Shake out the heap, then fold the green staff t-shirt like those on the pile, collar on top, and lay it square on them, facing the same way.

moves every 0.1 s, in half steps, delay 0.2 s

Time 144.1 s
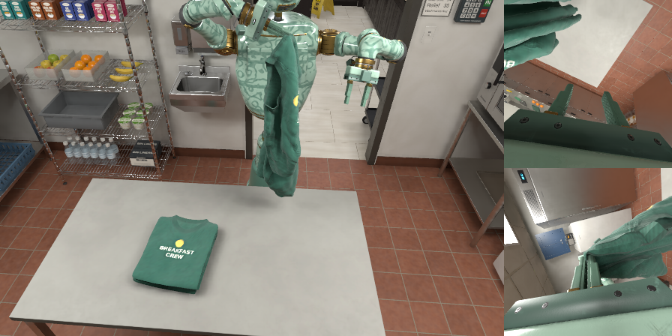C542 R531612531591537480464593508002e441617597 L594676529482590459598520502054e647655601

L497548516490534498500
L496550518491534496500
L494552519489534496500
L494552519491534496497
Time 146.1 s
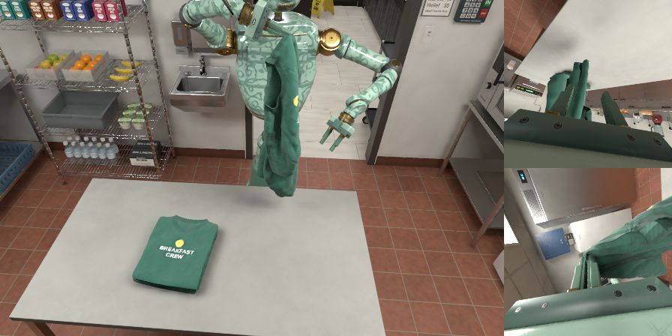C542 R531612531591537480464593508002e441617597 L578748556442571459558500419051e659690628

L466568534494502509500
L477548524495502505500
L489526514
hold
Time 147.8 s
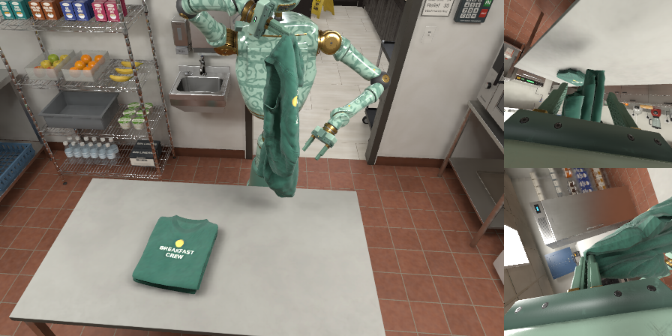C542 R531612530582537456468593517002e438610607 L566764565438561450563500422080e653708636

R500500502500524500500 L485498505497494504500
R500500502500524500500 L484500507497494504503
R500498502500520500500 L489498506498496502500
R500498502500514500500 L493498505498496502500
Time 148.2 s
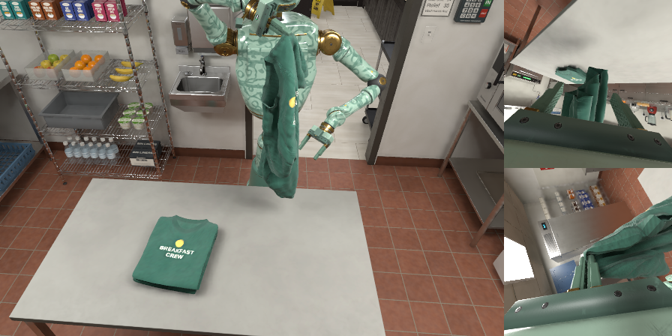C542 R530613530573537442471593523002e442602615 L562764566439559447566500424090e650712639

hold
hold
hold
R498500500
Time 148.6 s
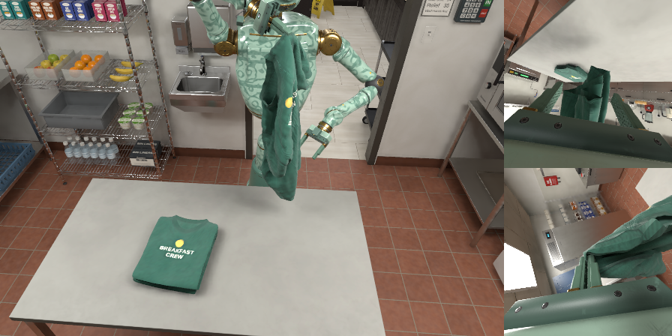C542 R530612530569537438473593525002e444599618 L561763567439558445567500426090e649714641

hold
hold
hold
R498498500
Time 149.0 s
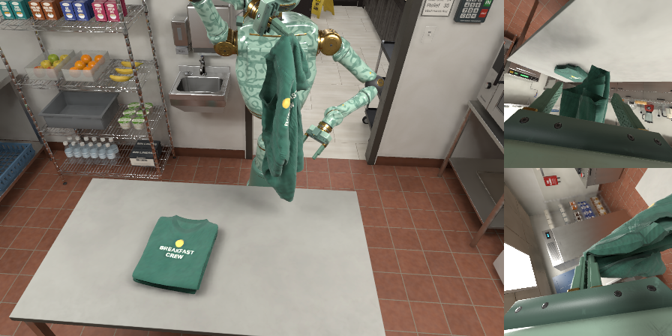C542 R530612530569537438473593525002e444599618 L561763567439558445567500426090e649714641

hold
hold
hold
hold
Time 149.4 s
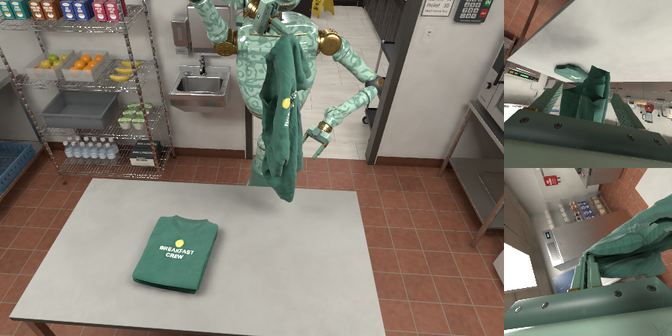C542 R530612530569537438472593525002e444600618 L561763567439558445567500426090e650714641

hold
hold
hold
hold
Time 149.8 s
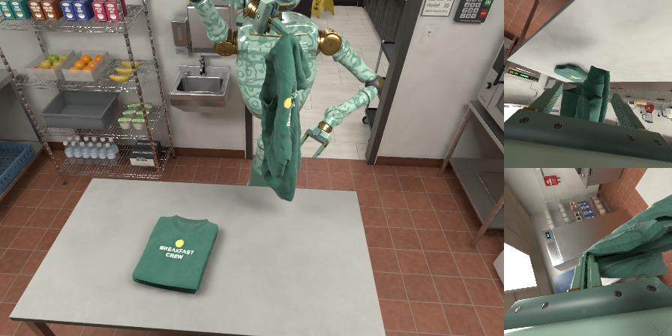C542 R530612530569537438473593525002e444600618 L561763567439558445567500426090e650714641

hold
hold
hold
hold
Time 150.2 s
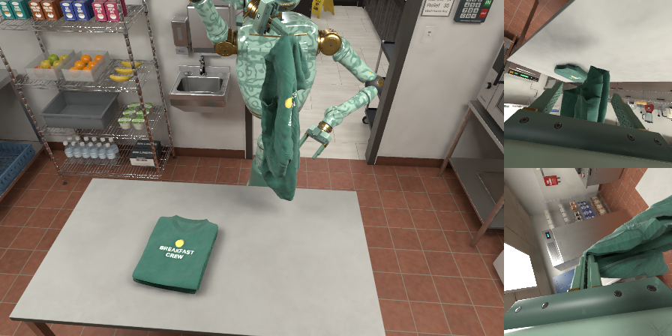C542 R530612530569537438473593525002e444600618 L561763567439558445567500426090e650714641

hold
hold
hold
hold
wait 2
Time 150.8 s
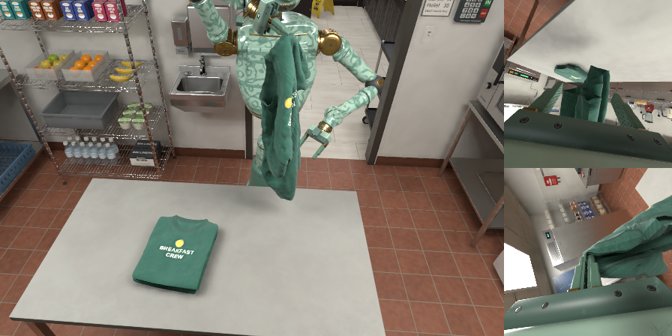C542 R530612530569537438473593525002e444600618 L561763567439558445567500426090e650714641

hold
hold
hold
hold
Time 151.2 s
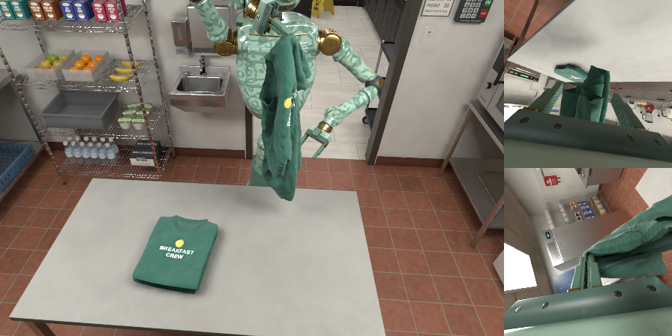C542 R530612530569537438473593525002e444600618 L561763567439558445567500426090e650714641

hold
hold
hold
L497492493500498502493
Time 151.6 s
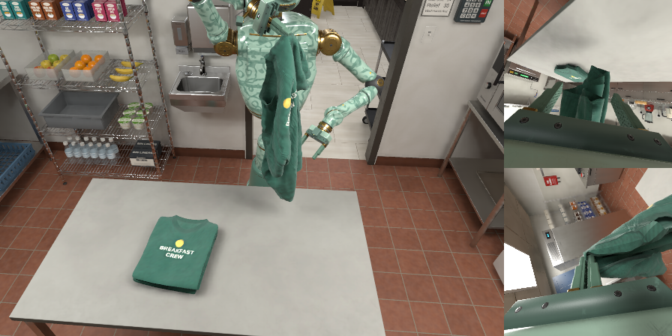C542 R530612530569537438473593525002e444600618 L561763567439558445567500426090e650714641

L495482487497494504478
L492470478495492505500
L489464473492488507485
L488460471490488508500
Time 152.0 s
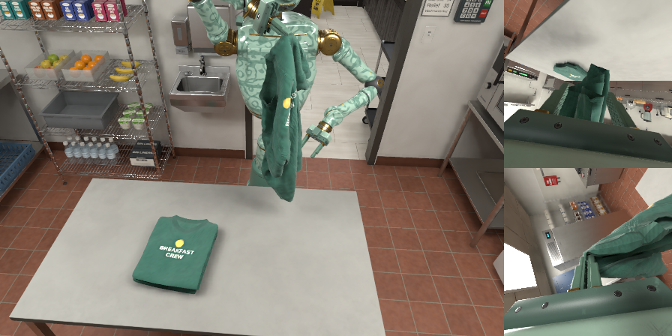C542 R530612530569537438473593525002e444600618 L561762565440557444568500427068e649715641

L490462471490488508493
L493468474492490507500
L495478483495492503500
L498486491498496502500
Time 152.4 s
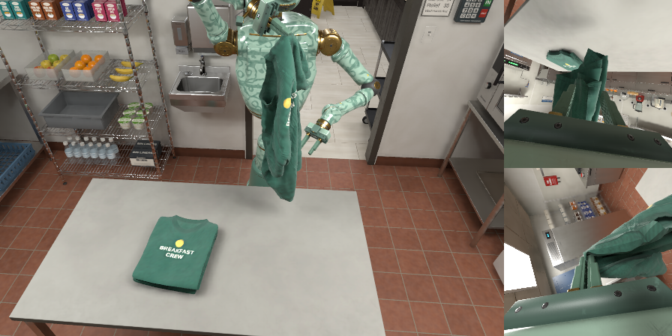C542 R530612530569537438473593525002e444600618 L559754559442550436574500433046e645719642

L498494498
hold
hold
hold
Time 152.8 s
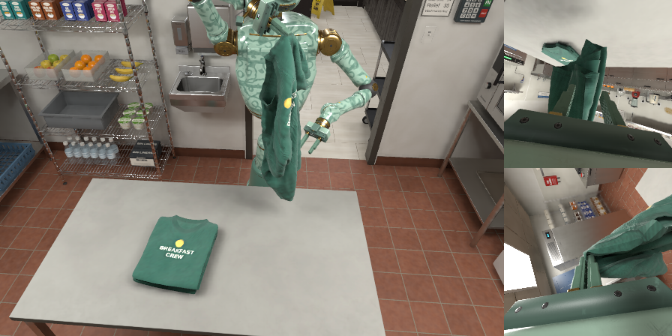C542 R530612530569537438473593525002e444600618 L558751556443547433576500435046e643721642

hold
L498502502
hold
hold
L500498500
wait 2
L493500496
L486500489500500500497
L479502481
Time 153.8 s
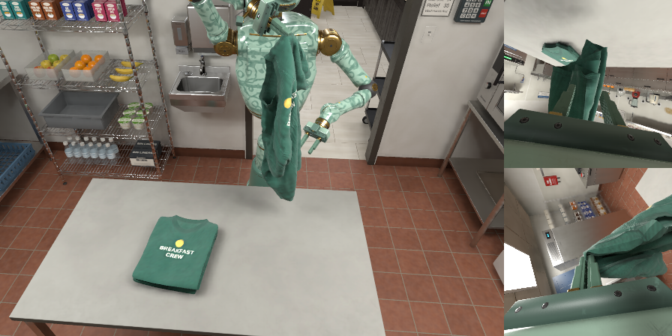C542 R530612530569537438473593525002e444600618 L558751556443547433576500435046e643721642

L474504476
L472508476
L474510476
L477514475
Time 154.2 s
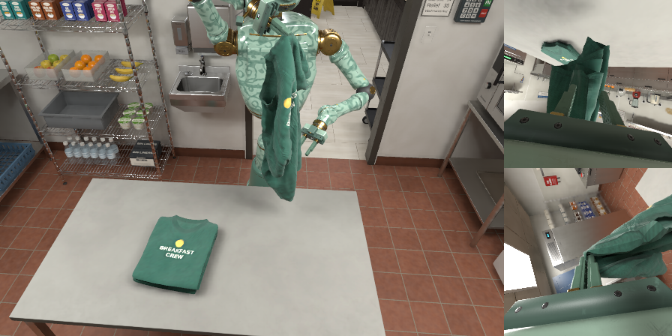C542 R530612530569537438473593525002e444600618 L554752553443547433576500435043e639724638

L479516475
L484514480
L490510488
L495506495
